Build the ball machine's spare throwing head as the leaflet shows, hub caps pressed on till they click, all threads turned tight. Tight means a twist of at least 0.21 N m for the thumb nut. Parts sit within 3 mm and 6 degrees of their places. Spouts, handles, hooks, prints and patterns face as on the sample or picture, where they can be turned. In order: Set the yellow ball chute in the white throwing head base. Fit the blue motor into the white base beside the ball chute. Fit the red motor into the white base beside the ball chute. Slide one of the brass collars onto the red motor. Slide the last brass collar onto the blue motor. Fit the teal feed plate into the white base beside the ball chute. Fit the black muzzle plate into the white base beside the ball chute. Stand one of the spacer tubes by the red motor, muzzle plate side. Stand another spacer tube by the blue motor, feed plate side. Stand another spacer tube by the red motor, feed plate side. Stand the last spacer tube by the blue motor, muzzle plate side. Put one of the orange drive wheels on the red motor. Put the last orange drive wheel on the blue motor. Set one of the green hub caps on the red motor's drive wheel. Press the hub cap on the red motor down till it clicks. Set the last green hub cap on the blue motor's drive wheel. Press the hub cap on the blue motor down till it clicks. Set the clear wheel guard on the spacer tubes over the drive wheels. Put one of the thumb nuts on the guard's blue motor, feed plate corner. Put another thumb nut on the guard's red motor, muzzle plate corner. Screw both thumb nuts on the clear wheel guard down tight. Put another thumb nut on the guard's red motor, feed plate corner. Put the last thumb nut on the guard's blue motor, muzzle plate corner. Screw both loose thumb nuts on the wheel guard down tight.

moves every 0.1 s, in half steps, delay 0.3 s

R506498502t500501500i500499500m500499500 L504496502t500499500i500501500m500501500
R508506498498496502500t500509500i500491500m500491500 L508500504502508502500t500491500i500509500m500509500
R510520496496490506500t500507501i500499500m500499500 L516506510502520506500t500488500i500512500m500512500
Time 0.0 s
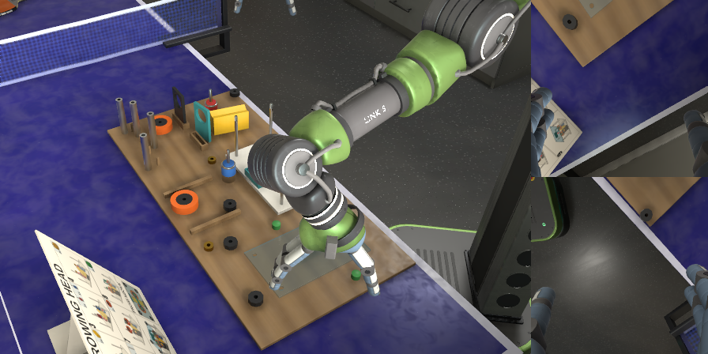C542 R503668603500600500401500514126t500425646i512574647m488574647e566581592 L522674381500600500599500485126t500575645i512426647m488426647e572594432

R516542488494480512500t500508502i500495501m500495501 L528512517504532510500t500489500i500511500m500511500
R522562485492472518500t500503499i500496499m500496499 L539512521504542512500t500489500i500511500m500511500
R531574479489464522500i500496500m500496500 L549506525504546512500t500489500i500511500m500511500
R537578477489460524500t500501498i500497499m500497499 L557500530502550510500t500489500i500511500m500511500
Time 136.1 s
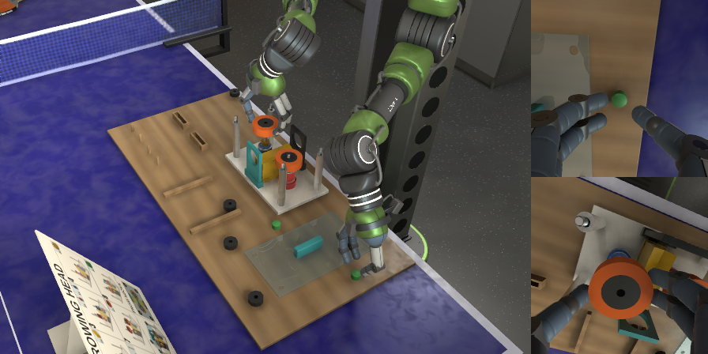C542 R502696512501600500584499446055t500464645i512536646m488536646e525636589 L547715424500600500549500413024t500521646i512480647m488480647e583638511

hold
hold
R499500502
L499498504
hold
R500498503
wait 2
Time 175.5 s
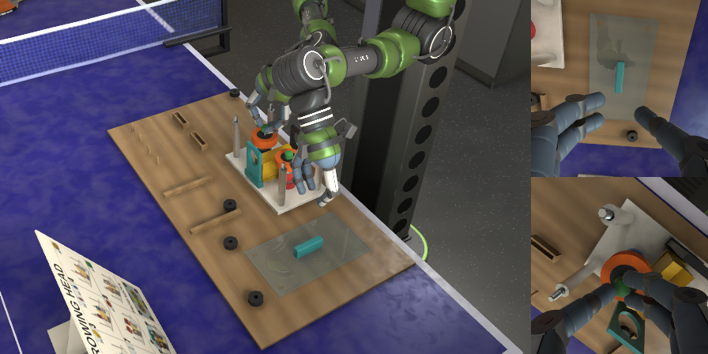C542 R502697512480598508594521472006t500488644i512512645m488511645e527636589 L524684441500600500552500415029t500524645i512478647m488478647e581638511

R500504503
hold
hold
hold
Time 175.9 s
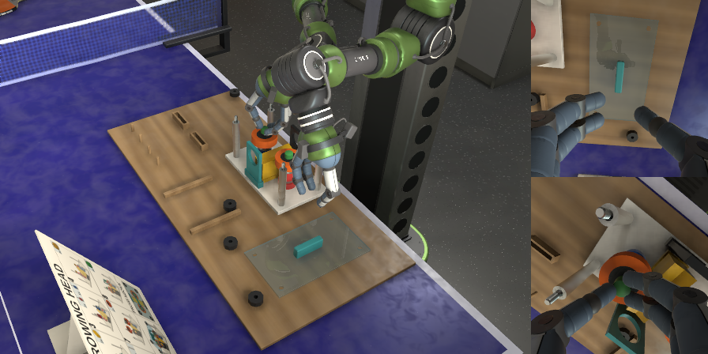C542 R502698512480598508594522472006t500488644i512512645m488511645e527636589 L524684441500600500552500415029t500524645i512478647m488478647e581638511

R502502501
Rt500509497i500492497m500492497
R502502501t500503499i500497499m500497499
R500502503t500499500i500501500m500501500
Rt500498500i500502500m500502500
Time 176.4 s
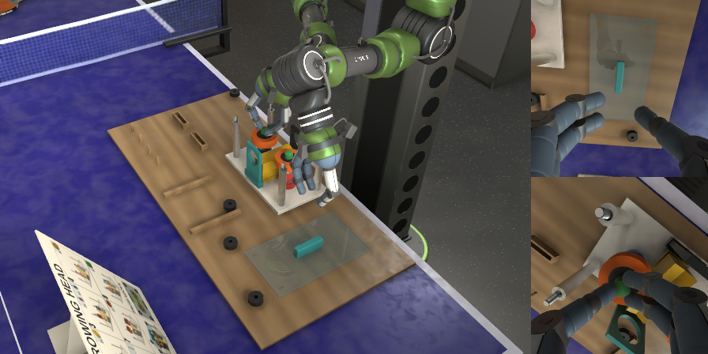C542 R502698512480598508594522472006t500488644i512512645m488511645e527636589 L524684441500600500552500415029t500524645i512478647m488478647e581638511

R500500503t500497500i500503500m500504500
Rt500496500i500504500m500504500
Rt500494500i500507500m500508500
Rt500494501i500508501m500509501
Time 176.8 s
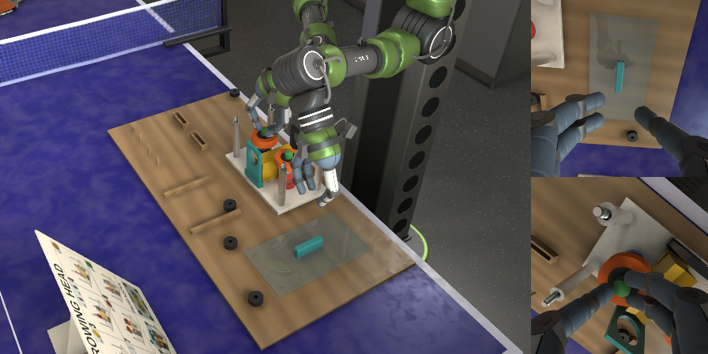C542 R502699512480598508594522472010t500486644i512513646m488513646e527636588 L524684441500600500552500415029t500524645i512478647m488478647e581638511

Ri500505501m500505501
Ri500502501
R500498503498500499500
R497490503498500493500t500499500
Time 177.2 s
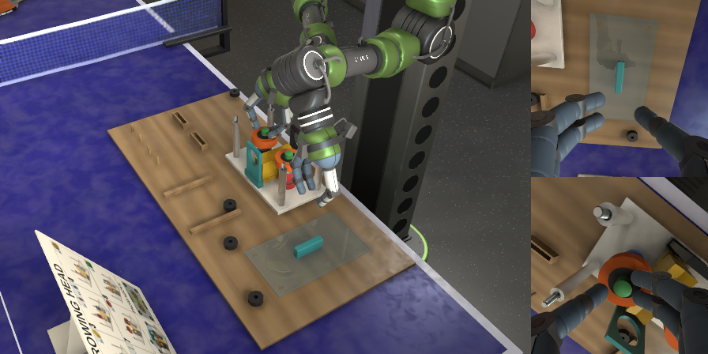C542 R502699512480598508594522472025t500479645i512521646m488521646e527636589 L524684441500600500552500415029t500524645i512478647m488478647e581638511

R496484505495500485500
R504476501491498477500
R516476500489498473500
R528484495489500473500
R535492493491500477500
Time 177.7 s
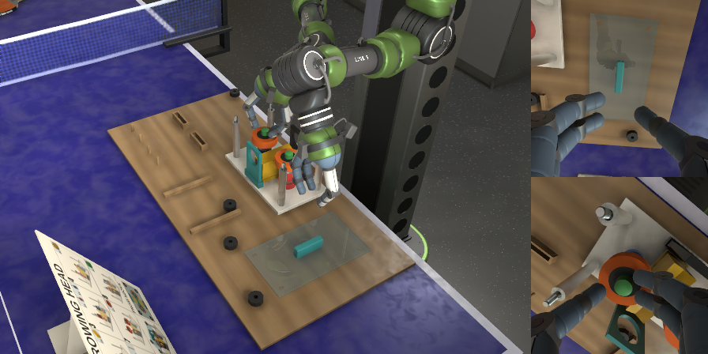C542 R502698512483598507594519472027t500478645i512522647m488522647e527636589 L524684441500600500552500415029t500524645i512478647m488478647e581638511

R529500493
R518502497
R508502499
hold
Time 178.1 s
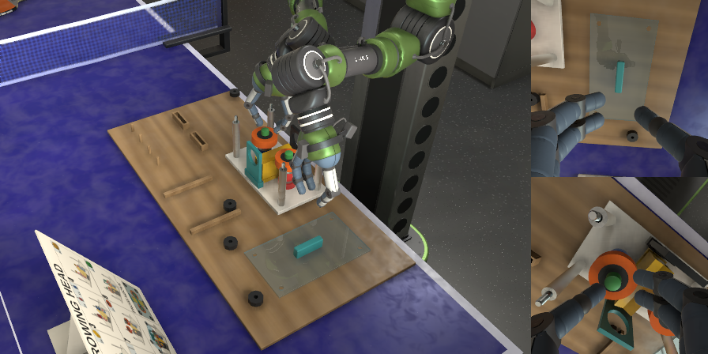C542 R505695511497600501596503472027t500477645i512522647m488522647e526636592 L524684441500600500552500415029t500524645i512478647m488478647e581638511

hold
hold
R500506503 L500510503
R500512503 L500524503
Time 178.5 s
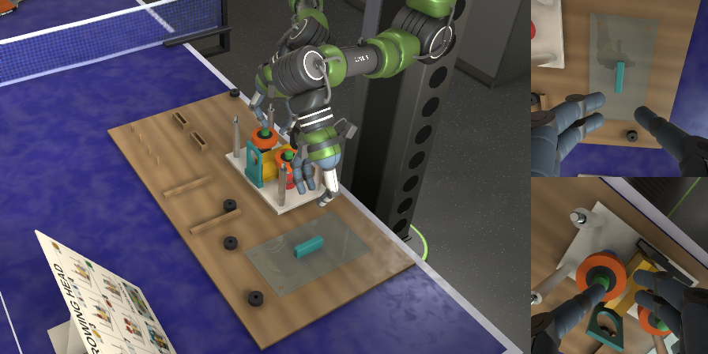C542 R508696511500600500596500472027t500477645i512522647m488522647e527636592 L524684441500600500552500415029t500524645i512478647m488478647e581638511

R500522503 L502550501
R500526503 L502572501
R502528504t500499501 L502594501
R502526504 L502604501
Rt500497503 L500600500
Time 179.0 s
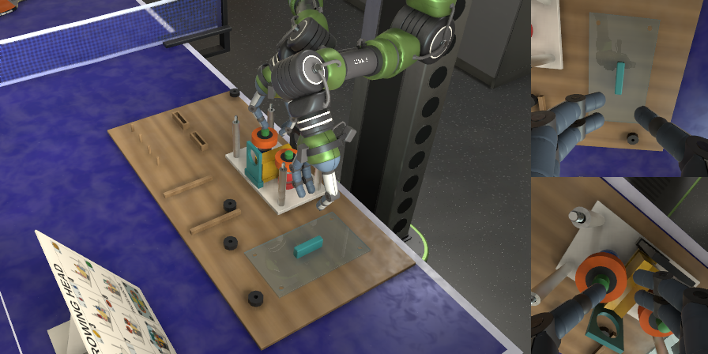C542 R507697511500600500596500472027t500478645i512522647m488522647e526636592 L524687441500600500552500415029t500524645i512478647m488478647e581637511

R503522503 L500586500
R503506503 L500564500
R502490504t500499503i500498500m500497500 L500544500
R488486508t500500501i500497499m500497499 L500526500
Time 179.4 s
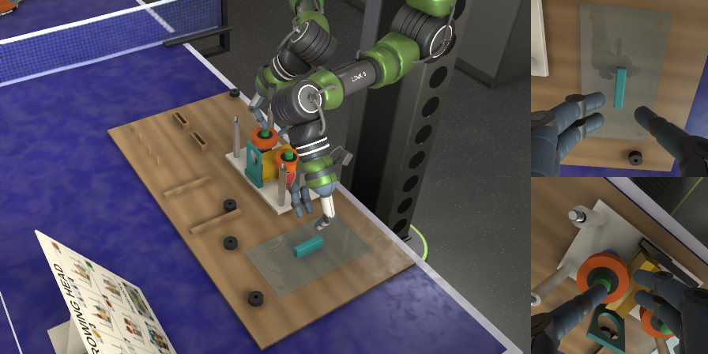C542 R507697511498600500596502472026t500479643i512522647m488522647e527636591 L524702441500600500552500415029t500524645i512478647m488478647e581637511

R474488512t500509497i500490497m500491497
R467496514t500501500i500499500m500499500
R468508513
R478520510
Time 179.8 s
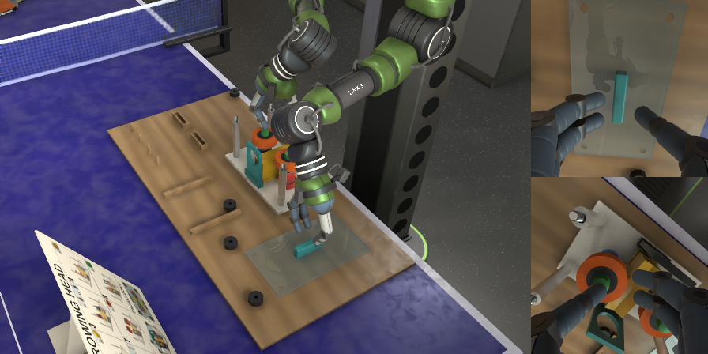C542 R507696511499600500596501472025t500478646i512521647m488520646e527636592 L524711441500600500552500415029t500524645i512478647m488478647e580638510

R488524505t500503501i500497501m500498501
R495520503t500505500m500496500
Rt500506500i500495500m500495500
R502506501t500504498i500497499m500498499
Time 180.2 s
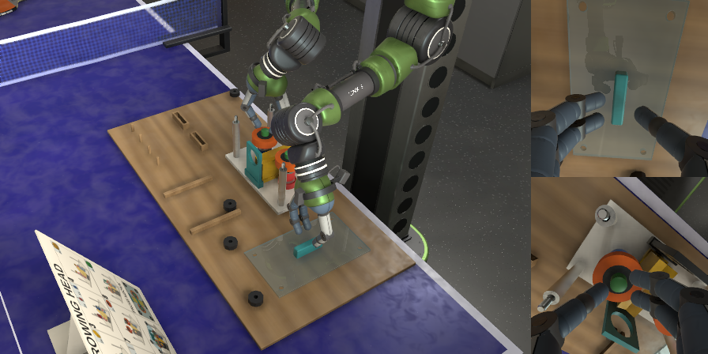C542 R502697512500600500596500472021t500480646i512519646m488518646e526637593 L524712441500600500552500415029t500524645i512478647m488478647e580637510

Rt500510496i500492497m500493498
Ri500493497
R500498503t500510496i500492497m500492497
R500496503i500492497m500491497
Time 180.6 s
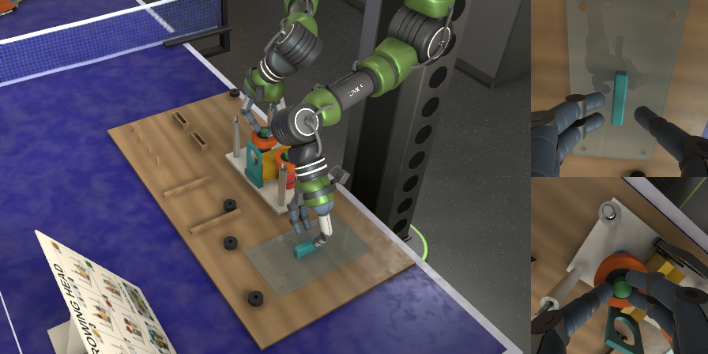C542 R501699512500600500596500472012t500486645i512515647m488515646e526636593 L524712441500600500552500415029t500524645i512478647m488478647e580637510

R500492503t500511496i500491497m500490497
hold
Rt500511495m500490496
hold
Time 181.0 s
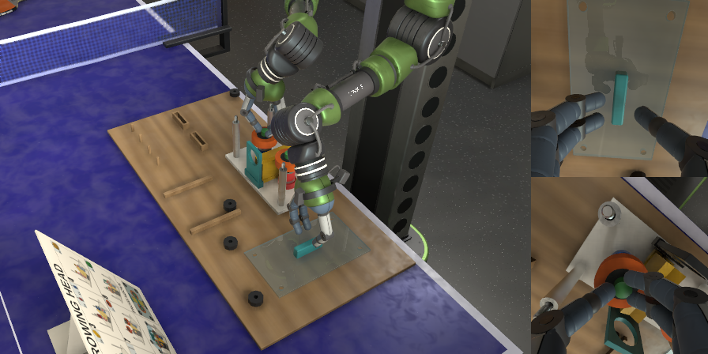C542 R501700512500600500596500472009t500487644i512513646m488514646e526637593 L524712441500600500552500415029t500524645i512478647m488478647e580637510

Rt500509496i500492497m500491496
hold
hold
R502500501t500510496 L500516503
R502504501t500508497i500494498m500493498 L500532503
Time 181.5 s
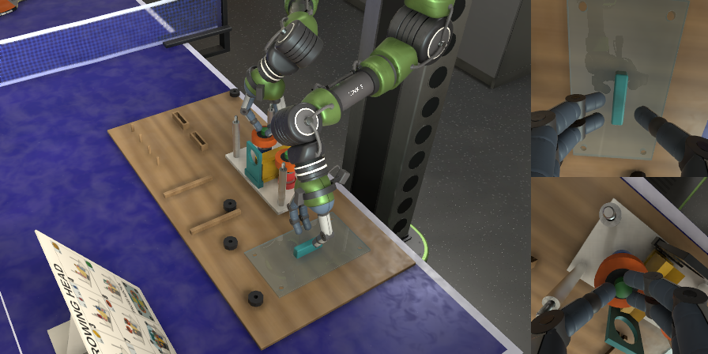C542 R501699513500600500596500472009t500488644i512513646m488514646e526637593 L524712441500600500552500415029t500524645i512478647m488478647e580637510

Rt500503499i500498499m500498499 L500544503
R500504503t500499500i500501500m500501500 L500544503500500500500t500496500i500505500m500505500
Rt500498500i500502500m500502500 L502532501i500506500
R500502503t500497500i500503500m500503500 L502520501t500496500i500506500m500505500
Rt500496500i500504500m500504500 Lt500496501i500506500m500506500
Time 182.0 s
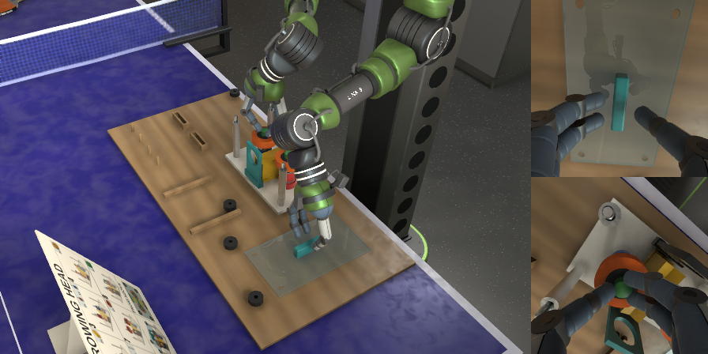C542 R502699512500600500596500472009t500487645i512513646m488514646e526637593 L524716441500600500552500415029t500524645i512478647m488478647e579637509

R502498501t500493500i500507500m500507500 Lt500496501i500506500m500505500
R502486501m500504500 Lt500495500i500506500m500506500
R499470504t500495500m500503500 Lt500494500i500501500m500506500
R489446507500496500500t500493500i500506500m500505500 Lt500497499i500502499m500501499
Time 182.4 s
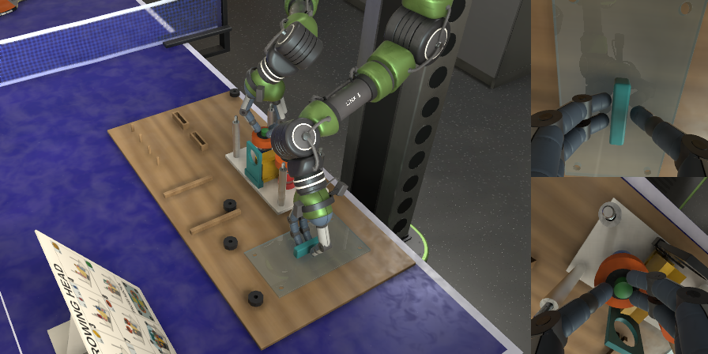C542 R501700513500600500596500472016t500484645i512516646m488517646e526637593 L524720441500600500553500415018t500519645i512484647m488484647e578637508

R473428514500490500500 Lt500486493i500512495m500510495
R444424523500480500500 Lt500474486i500522490m500520490
R418434535500470500500 Lt500468479i500528485m500526486
R398454542500462500500 Lt500469481
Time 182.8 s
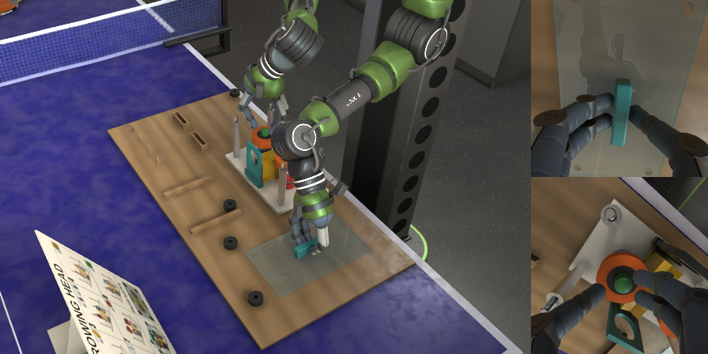C542 R501696513500600500596500472029t500476645i512523646m488523646e526637594 L524720441500600500552500415012t500516647i512486647m488487648e578637508

R392474547499460502500t500500501
R397486544499462502500
R412494538500466503500 Lm500526487
R433496530500474503500
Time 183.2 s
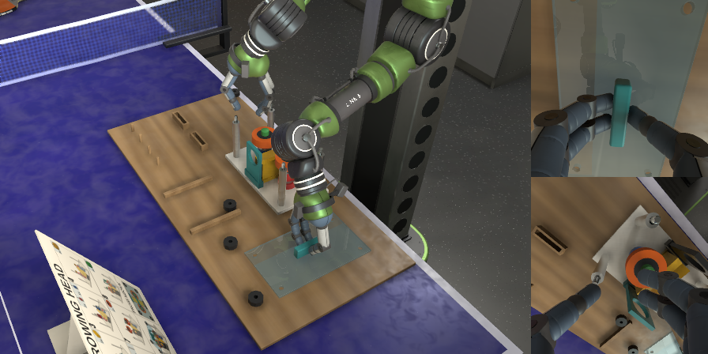C542 R491686516501600500599499486036t500473645i512526646m488526646e525637598 L524721441500600500553500415009t500513644i512488647m488488646e578637508

R453498521500482503500
R474498512499490502500
hold
R496498505
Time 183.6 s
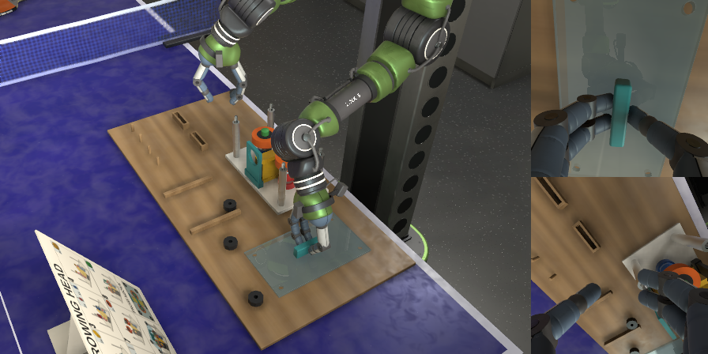C542 R476684523501600500600499505036t500473646i512526646m488526646e525638603 L524720441500600500553500415009t500513644i512488647m488488646e578637508

hold
hold
hold
hold
